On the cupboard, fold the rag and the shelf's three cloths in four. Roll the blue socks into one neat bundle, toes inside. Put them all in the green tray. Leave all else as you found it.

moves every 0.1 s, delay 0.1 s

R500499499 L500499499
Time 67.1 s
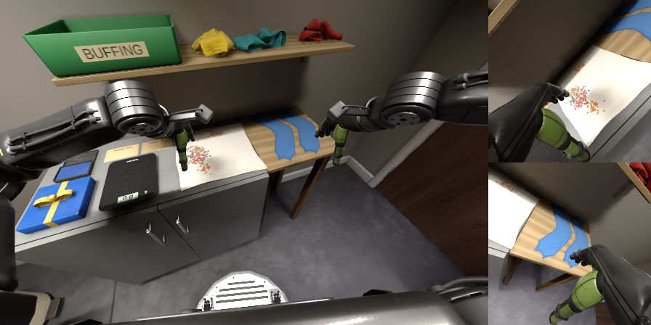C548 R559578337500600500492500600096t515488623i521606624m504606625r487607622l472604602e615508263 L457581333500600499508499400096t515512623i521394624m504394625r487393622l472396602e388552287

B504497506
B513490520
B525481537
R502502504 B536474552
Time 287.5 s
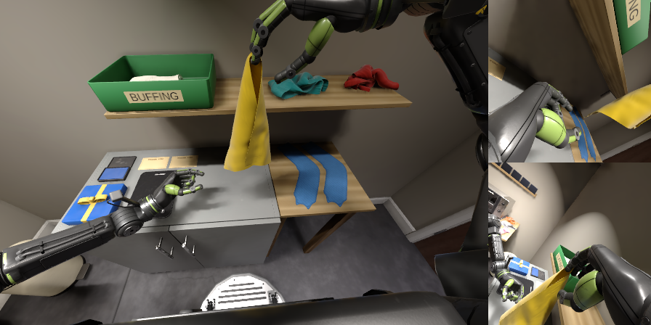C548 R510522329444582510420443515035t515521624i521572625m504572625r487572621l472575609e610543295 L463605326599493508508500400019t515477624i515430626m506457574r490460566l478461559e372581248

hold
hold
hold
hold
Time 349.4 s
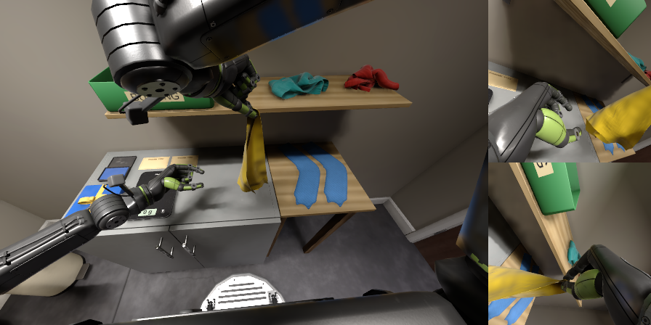C548 R503544329563575518492483598000t514538625i517551625m506545563r490543556l478542551e547487285 L465601325595528511511499401020t515478625i515428625m506457575r490460566l479461560e372583240

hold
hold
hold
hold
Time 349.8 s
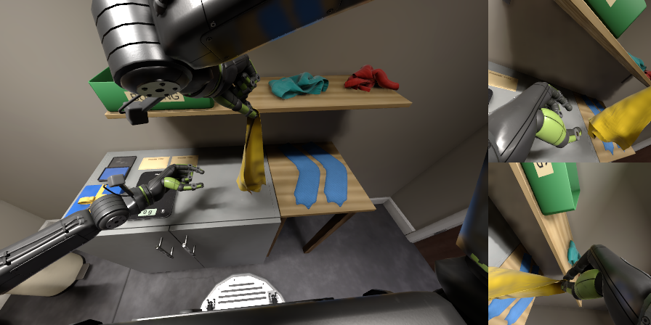C548 R503544329563575518492483598000t514538625i517551625m506545563r490543556l478542551e547487285 L465601325595528511511499401020t515478625i515428625m506457575r490460566l479461560e372583240

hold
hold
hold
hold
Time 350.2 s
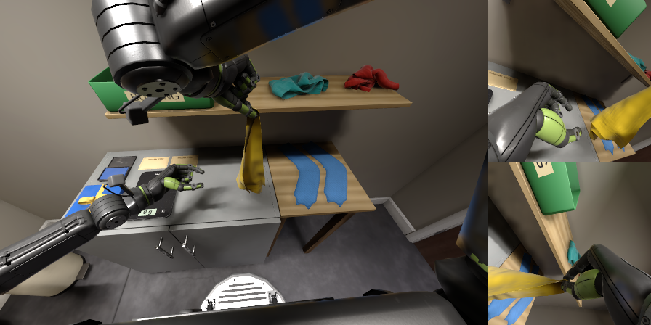C548 R503544329563575518492483598000t514538625i517551625m506545563r490543556l478542551e547487285 L465601325595528511511499401020t515478625i515428625m506457575r490460566l479461560e372583240

R501499499500501500500
R501499500500502501500
R500500502499504501500
R499500503499506501500
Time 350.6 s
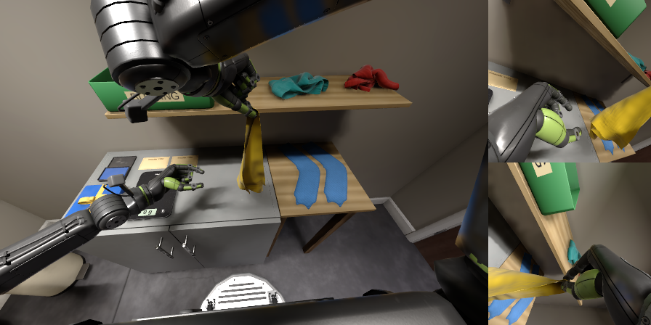C548 R503544329563576517494483598000t514538625i517551625m506545563r490543556l478542551e546487285 L465601325595528511511499401020t515478625i515428625m506457575r490460566l479461560e372583240

R497500504498507502500
R497500505498508503500
R497500506498510503500e492512514
R497500506497511504500e493517520
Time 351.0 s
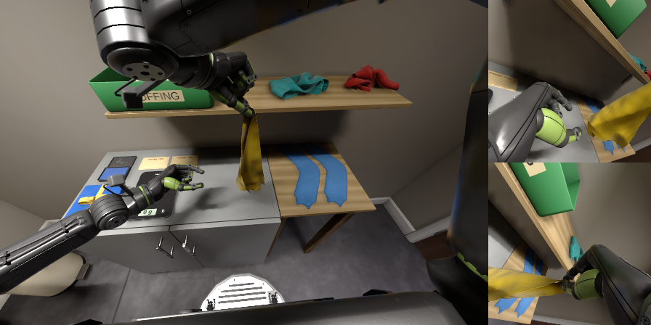C548 R501545331562578508504486599000t514538625i517551625m506545563r490543556l478542551e543489287 L465601325595528511511499401020t515478625i515428625m506457575r490460566l479461560e372583240

R497501506497512504500e493518519
R498501506498512504500e492518517
R498500506498512504500e491516513
R498500505498513504500e489509506
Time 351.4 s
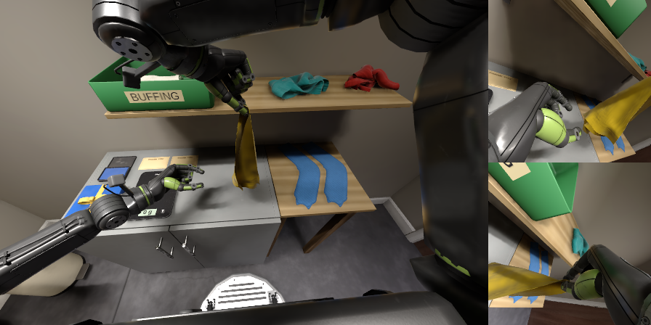C548 R499546334556582492525492596000t514538625i517551625m506545563r490543556l478542551e540496295 L465601324595528511511499401020t515478625i515428625m506457575r490460566l479461560e372583240

R498501504498513504500e487504500
R499500503498512505500e489501498
R500500502498511505500e491501498
R502500502499512505500e493500498
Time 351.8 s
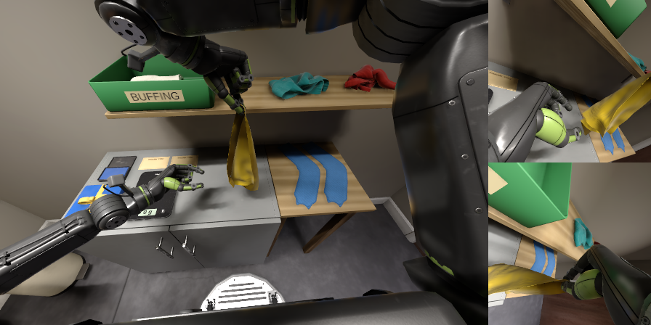C548 R498546335548585479544498590000t514538625i517551625m506545563r490543556l478542551e536499296 L465601324595528511511499401020t515478625i515428625m506457575r490460566l479461560e372583240

R503500501500512505500
R503500500501512506500e498500499
R503501500502513507500
R503500499503514508500
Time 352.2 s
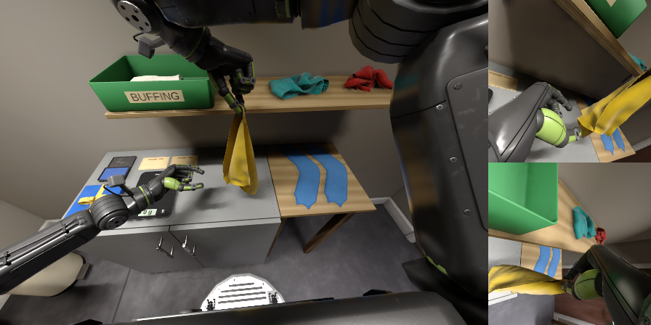C548 R498547336536589471560502580000t514538625i517551625m506545563r490543556l478542551e534499296 L465601324595528511511499401020t515478625i515428625m506457575r490460566l479461560e372583240

R503500499503515509500e505500501
R503501499503516509500
R504501499504516509500
R504501498504515509500e512503506
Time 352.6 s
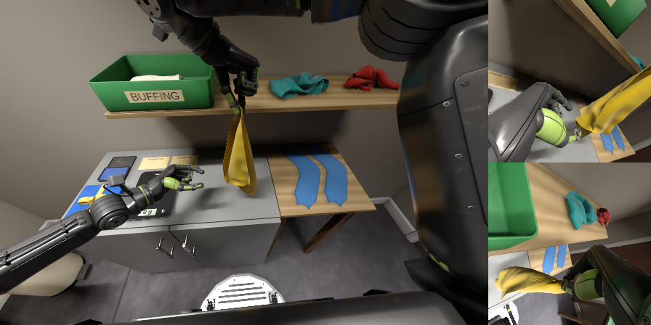C548 R497548336517594470576507564000t514538625i517551625m506545563r490543556l478542551e537499296 L465601324595528511511499401020t515478625i515428625m506457575r490460566l479461560e372583240

R503500498504514508500e512504507
R503500498504513507500t502516495
R503501498503511507500e508497499
R502500498502509506500
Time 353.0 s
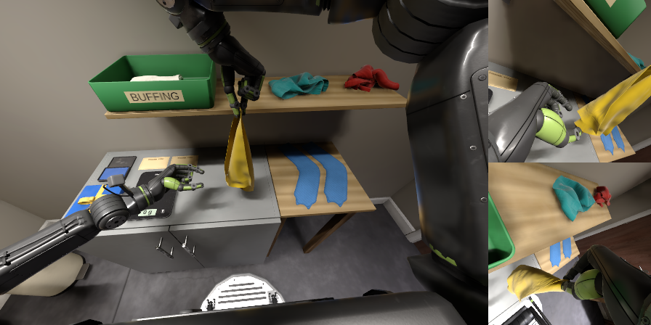C548 R498549336499597474587513548000t514538625i517551625m506545563r490543556l478542551e542500298 L465601324595528511511499401020t515478625i515428625m506457575r490460566l479461560e372583239

R502499499502506504500
R502499499502504502500
R502499499501502501500
hold
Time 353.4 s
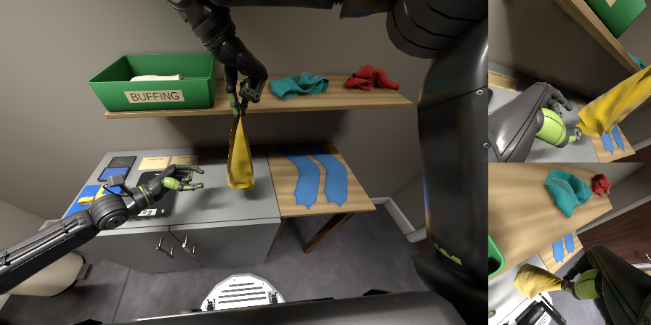C548 R498549336492597477590517541000t514538625i517551625m506545563r490543556l478542551e545498298 L465601324595528511511499401020t515478625i515428625m506457575r490460566l479461560e372583240

hold
hold
hold
hold
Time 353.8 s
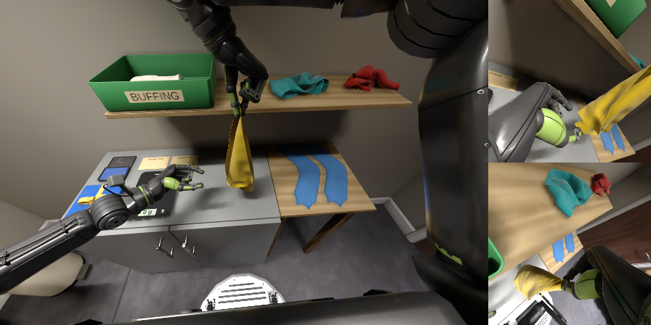C548 R498549336492597477590517541000t514538625i517551625m506545563r490543556l478542551e545498298 L465601324595528511511499401020t515478625i515428625m506457575r490460566l479461560e372583240

hold
hold
hold
hold
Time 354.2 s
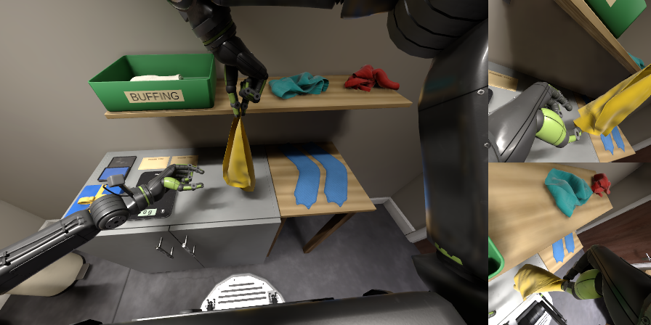C548 R498549336492597477590517541000t514538625i517551625m506545563r490543556l478542551e545498298 L465601324595528511511499401020t515478625i515428625m506457575r490460566l479461560e372583240

hold
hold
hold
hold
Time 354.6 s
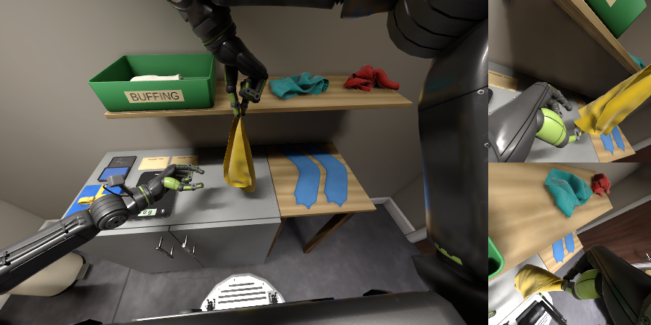C548 R498549336492597477590517541000t514538625i517551625m506545563r490543556l478542551e545498298 L465601324595528511511499401020t515478625i515428625m506457575r490460566l479461560e372583240

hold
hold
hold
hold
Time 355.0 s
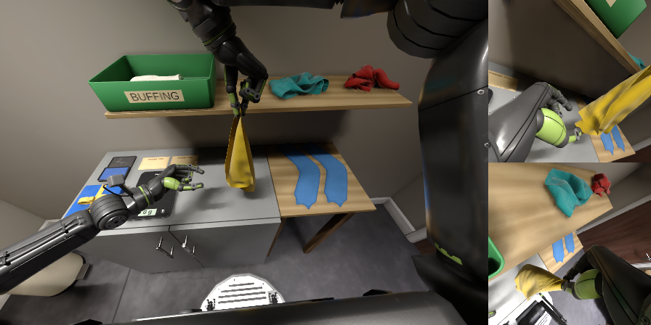C548 R498549336492597477590517541000t514538625i517551625m506545563r490543556l478542551e545498298 L465601324595528511511499401020t515478625i515428625m506457575r490460566l479461560e372583240

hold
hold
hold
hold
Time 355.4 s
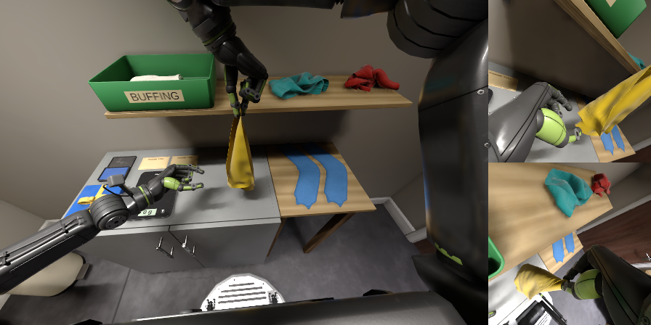C548 R498549336492597477590517541000t514538625i517551625m506545563r490543556l478542551e545498298 L465601324595528511511499401020t515478625i515428625m506457575r490460566l479461560e372583240

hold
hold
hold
Le498494503
hold
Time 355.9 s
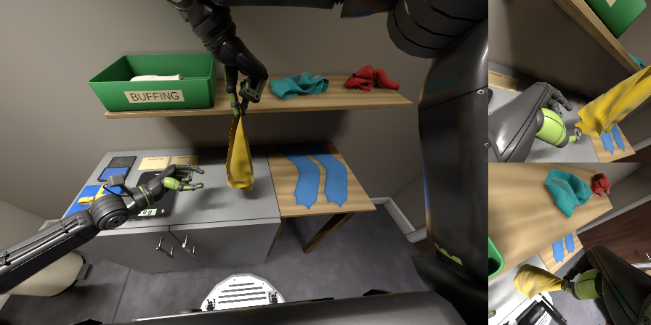C548 R498549336492597477590517541000t514538625i517551625m506545563r490543556l478542551e545498298 L465601324595528511511499401020t515478625i515428625m506457575r490460566l479461560e372583240

Le497490505
hold
Le497491504
hold
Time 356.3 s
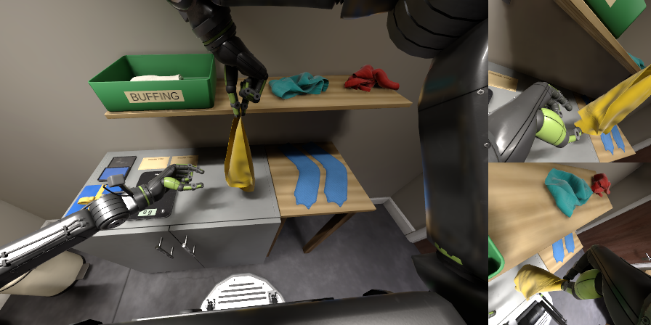C548 R498549336492597477590517541000t514538625i517551625m506545563r490543556l478542551e545498298 L465601324595528511511499401020t515478625i515428625m506457575r490460566l479461560e371580241

Le498493503
hold
Le499495503
hold
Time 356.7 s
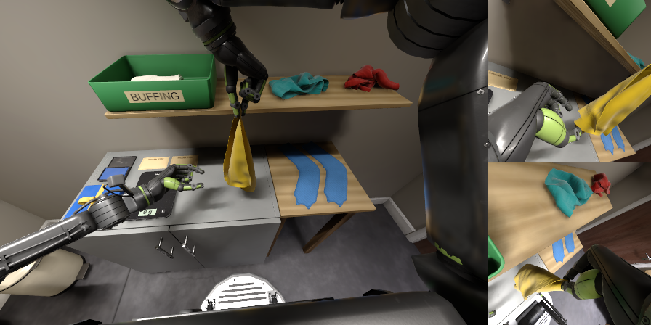C548 R498549336492597477590517541000t514538625i517551625m506545563r490543556l478542551e545498298 L465601324595528511511499401020t515478625i515428625m506457575r490460566l479461560e370577242

Le499494503
hold
L503499498501499499500e500501500
L506500495501497498500e502509496
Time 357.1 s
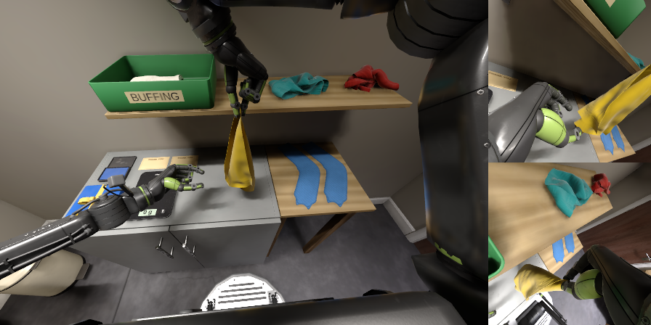C548 R498549336492597477590517541000t514538625i517551625m506545563r490543556l478542551e545498298 L465601324595528511511499401020t515478625i515428625m506457575r490460566l479461560e370575243

L511500492501495497500e506521491
L515501490501493495500e510531487
L518502488501490494500
L519502488502489494500
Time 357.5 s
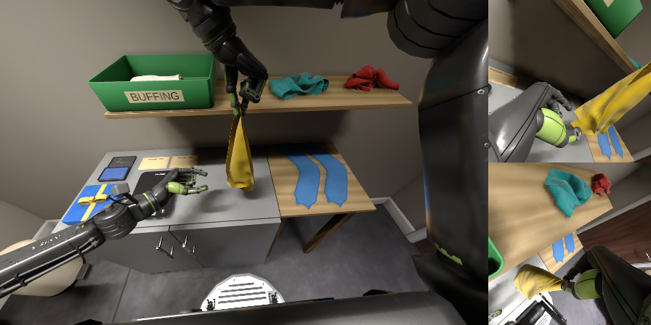C548 R498549336492597477590517541000t514538625i517551625m506545563r490543556l478542551e545498298 L468601322596524516517500401020t515478625i515428625m506457575r490460566l479461560e372583240

L518501489502488495500
L517501491502488496500
L516500494502488496500
L515500496501487497500
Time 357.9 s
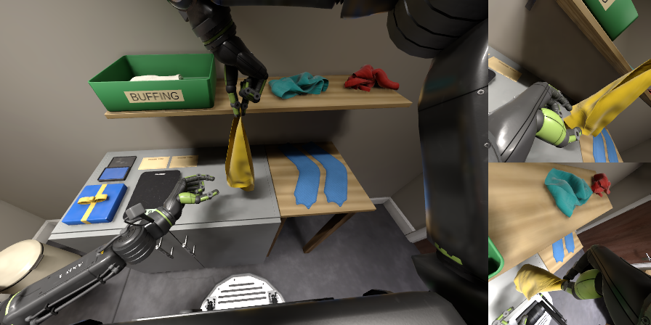C548 R498549336492597477590517541000t514538625i517551625m506545563r490543556l478542551e545498298 L476602318592515535536501407020t515478625i515428625m506457575r490460566l479461560e382601233

L514500497501486498500
L513500497501486499500e536530489
L513499497501486499500e537526490
L511499497501487499500e538523489
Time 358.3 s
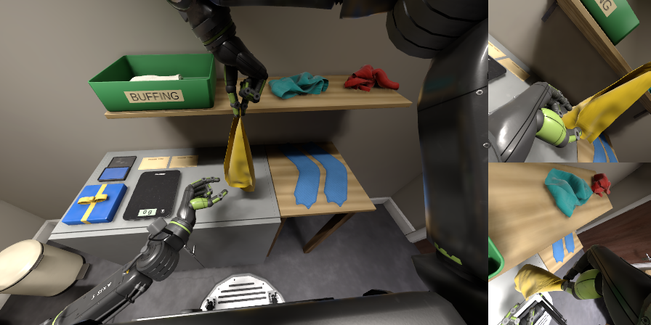C548 R498549336492597477590517541000t514538625i517551625m506545563r490543556l478542551e544498298 L481603318583511554554500416020t515478625i515428625m506457575r490460566l479461560e397616227

L510499499500488499500
L510499500500488500500
R501499499 L510499502500488500500
L510499504500488500500
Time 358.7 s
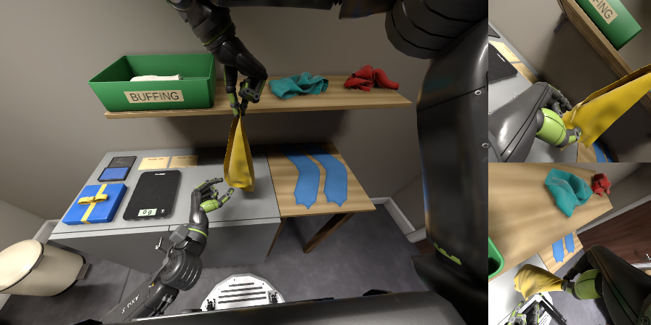C548 R497549336492597477590517541000t514538625i517551625m506545563r490543556l478542551e544498298 L484602318573510568568500427020t515478625i515428625m506457575r490460566l479461560e414625223

L509498506500489500500
L507499506500491500500
L506499505500493500500
L504499503500495500500
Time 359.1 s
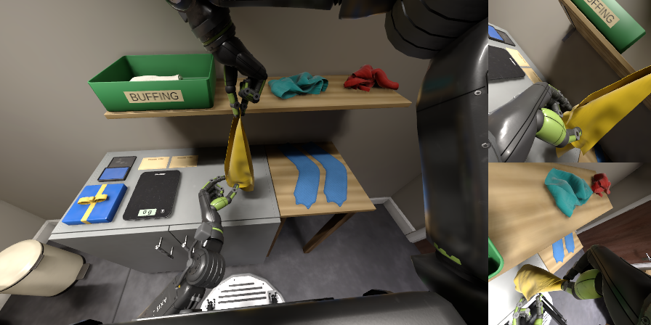C548 R497549336492597477590517541000t514538625i517551625m506545563r490543556l478542551e544498298 L487603321559511580581500441020t515478625i515428625m506457575r490460566l479461560e429630222

L502499502
hold
L500499499
Le498500502
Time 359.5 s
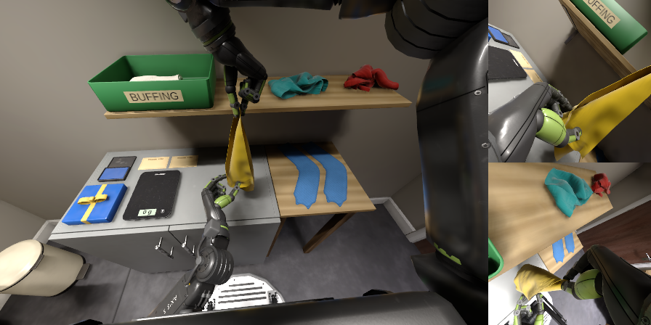C548 R497549336492597477590517541000t514538625i517551625m506545563r490543556l478542551e544498298 L488603323555511583583500445020t515478625i515428625m506457575r490460566l479461560e434630223

hold
hold
hold
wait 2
L498500499t500494499i500505500
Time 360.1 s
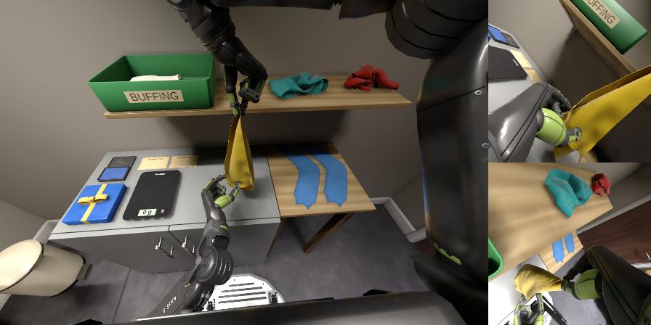C548 R497549336492597477590517541000t514538625i517551625m506545563r490543556l478542551e544498298 L488603323555511583583500445020t515478625i515428625m506457575r490460566l479461560e433630223

L496502499
Lt500494500i500505500
L499500499i500505500
Lt500497500i500505500
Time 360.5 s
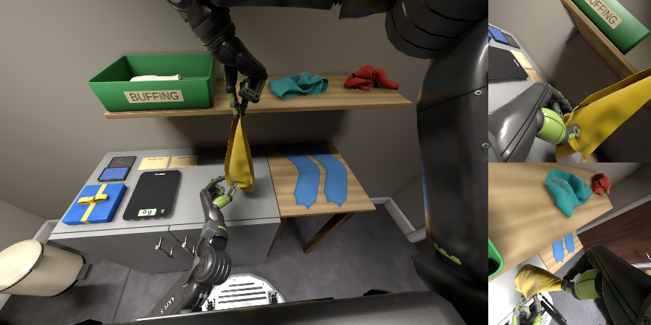C548 R497549336492597477590517541000t514538625i517551625m506545563r490543556l478542551e544498298 L486603323555511583583500445011t515471624i515434625m506457575r490460566l479461560e432630223

Lt499496500i500505500
Lt500496500i501505500
Lt500496500i501505500
Lt500495500i500505500
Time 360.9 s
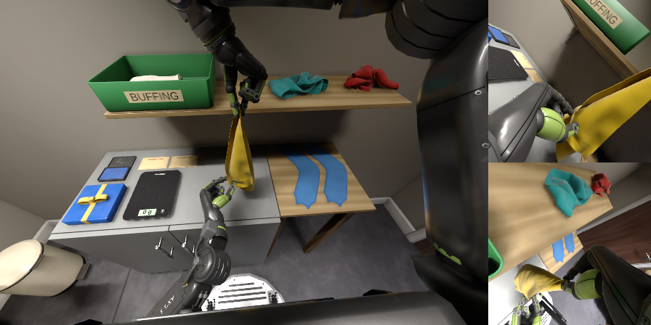C548 R497549336492597477590517541000t514538625i517551625m506545563r490543556l478542551e544498298 L486603323555511583583500445004t515467625i516440626m506457575r490460566l479461560e432630223

Lt500495500i500505500
L501499499t500495500i501506500
L502499499t500495500i501506500
Lt500495500i501506499
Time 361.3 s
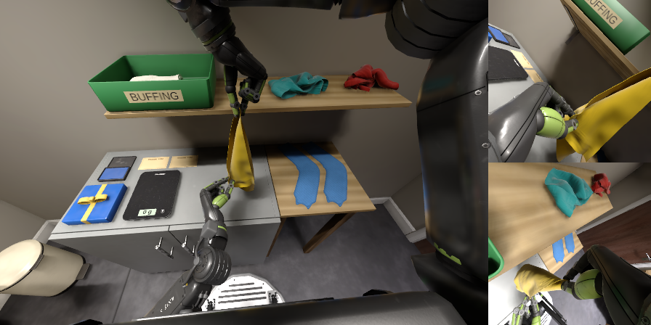C548 R497549336492597477590517541000t514538625i517551625m506545563r490543556l478542551e544498298 L486603323555511583583500445000t515461625i516446626m506457575r490460566l479461560e432630223

Lt500494500i501507498
Lt500492499
Lt501494498m500500499
Lt501489496i502511496m500500497r500500498l500500498
